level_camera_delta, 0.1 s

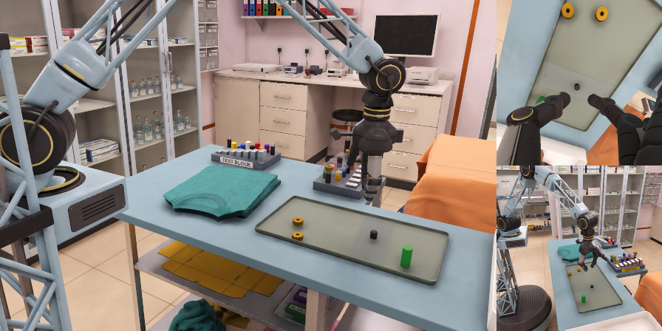R 300 384 912, 1 100 5, 13 -5 99, 29, tips 0 -27 175, 30 125 156, 0 25 178, -30 123 159. Base. Camera 537, 0 34 94, 100 0 0

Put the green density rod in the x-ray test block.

R533502439499499500501t500500500i500500500m500500500r500502498 B500500500
